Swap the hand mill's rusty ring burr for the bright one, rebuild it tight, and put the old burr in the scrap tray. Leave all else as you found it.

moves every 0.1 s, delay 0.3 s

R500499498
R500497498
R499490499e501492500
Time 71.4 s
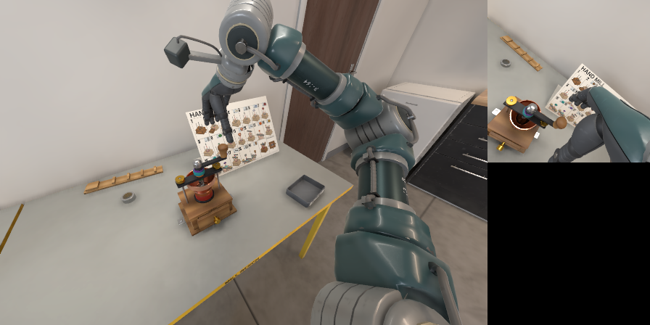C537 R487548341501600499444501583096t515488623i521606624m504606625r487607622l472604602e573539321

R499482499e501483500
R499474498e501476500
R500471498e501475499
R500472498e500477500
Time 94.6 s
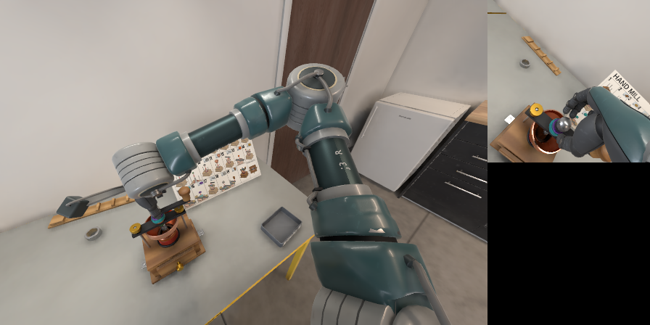C537 R443593313500600499440500580036t514521624i524572625m506572625r490541566l479539560e533524325

R501501499500541500500e464497488
R500501498500527500500
hold
hold
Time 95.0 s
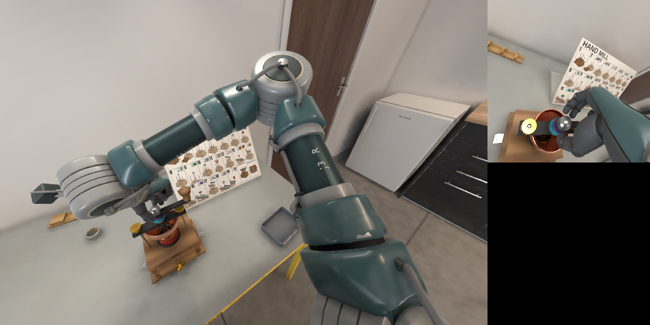C537 R444593313500600500497500600036t514521624i524572625m506572625r490541566l479539560e517520321

hold
hold
Rt501506500i500494500m500495500
Rt501511500i500489500m500489500
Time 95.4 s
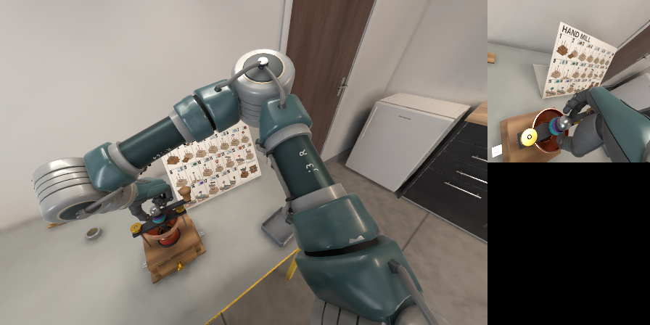C537 R444594313500600500521500598036t514521624i524572625m506572625r490541566l479539560e511519319

Rt500512500i500488500m500488500
Rt500506499i499497499m500497499
Rt502523491i498489495m500492495r500500498l500500498
Rt506541478i497479491m499483490r500500497
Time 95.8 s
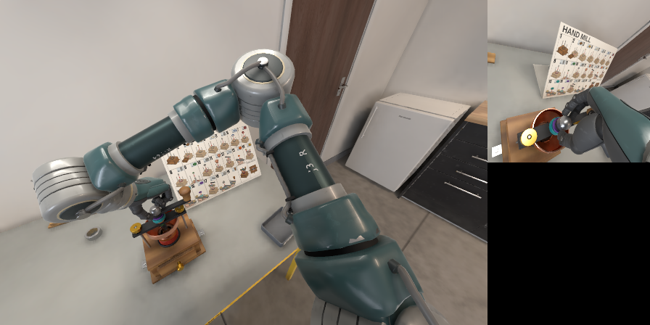C537 R444594313500600500520500598022t515529624i524565626m506565625r490541566l479539560e511519319

R500499499501495500500t506537481i497480492m499484492l501500497
R500498500501485500500t506536481i496478491m499483492r500500497
R499498501500471500500t508540478i495475490m500481491r500500497l501501497
R499498501500458499500t509544473i496472488m500480490
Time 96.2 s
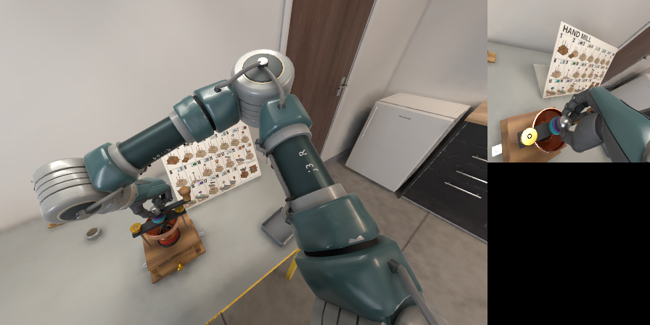C537 R444594312500600500520500598014t513534623i525564625m506562624r490541563l479539558e511519319

R497498501500449500500t510548467i495469485m500479488r500500497l500500498
R495498500500446500500t507548468i496469486m498482489l500500498e551514514
R495498500500445500500t503546470i498469486m499486491r500501497l500500498e552516511
R495499500501445500500t500543473i497469486m500498499l500501498e548520509
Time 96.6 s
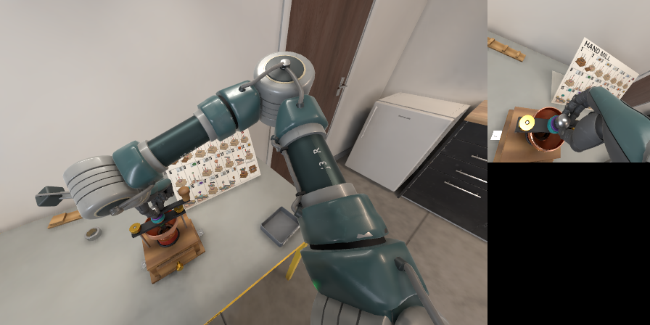C537 R445594313501600500477501597013t518533623i522565625m507558623r490541560l479540555e519520322

R495499499501455501500t501539477i498473489m500506505e537517506
R496499499500476502500t505535481i497475490m501507506r499501498l500501499e520511503
R496499497500492501500t505530485i496479492m501508506l500501499
Rt504527488i498480493m501510507
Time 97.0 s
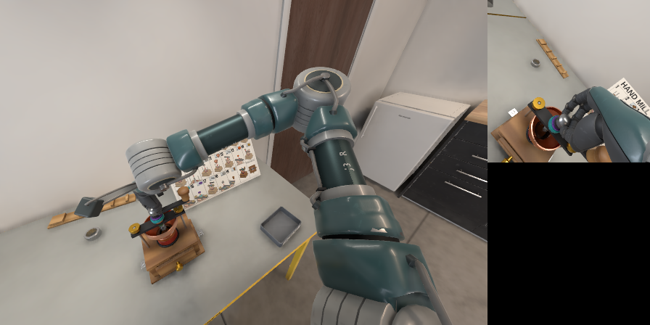C537 R444594313502600500417501556004t514535623i525566625m505543614r490541557l479540552e538526326

Rt504523490i496483494m501511507r500501499
R496499496t503516495i497488497m501509506
Rt501506498i499496499m500503502
R496498496t500500499i500501500m500501500r500499500
Rt500499500
Ri500502500m500504501
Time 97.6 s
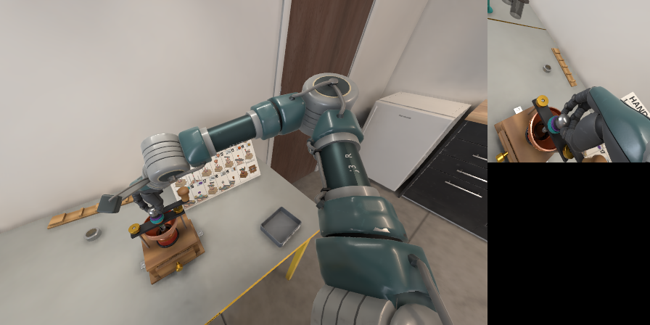C537 R444594314500600500411500546005t514534623i525566626m505544615r490543556l478541551e543529326

Rt500500499i500503500m500505502
Rt501495500i500506500m501513505r500500502l500499501
Rt502488501i499509500m501526510r500500504
Ri499506500m502534511r500499507l501498505
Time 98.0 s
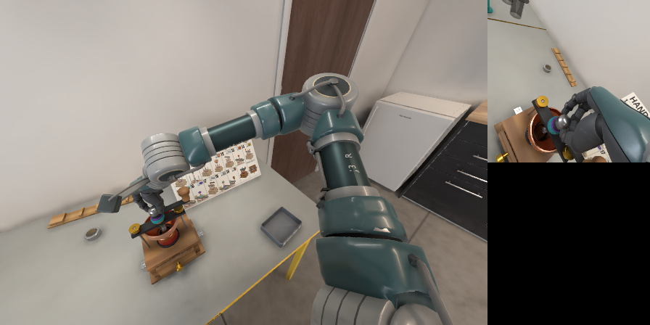C537 R444594313501600500411501546009t513531623i525567626m505543613r490542556l478541551e543529326

Rt501494501i499501500m502534510l501499504
Ri499497500m501519505r500500504
Rt500501500m500499501r500500502l500500502
Rm499491499r500500502
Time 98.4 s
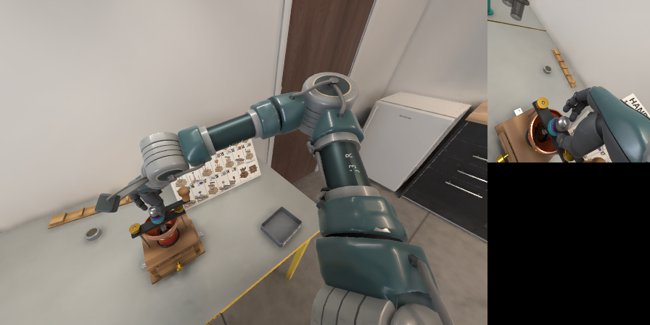C537 R443593313500600500411500545037t515521624i525576626m506571623r490541561l479540554e543528326

Rm499491499l500500502
R499499498500503500500r500500502
R499500498500518500500r500499501l500500502
R500500498500535500500
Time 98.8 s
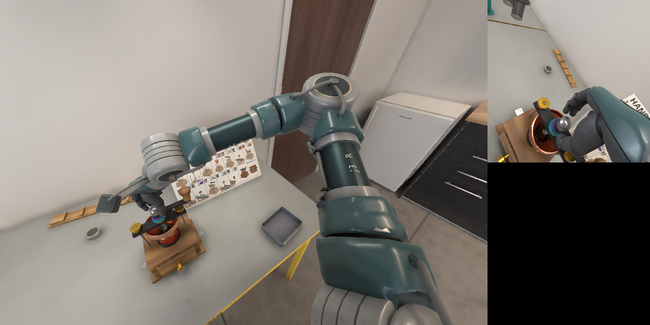C537 R444593313500600500411500545038t515521624i524573626m506575625r490541565l478539557e543529327

R500501497500544500500
R499500497500546500500l501500501e458483491
R500500498500547500500
R500499498501548500500
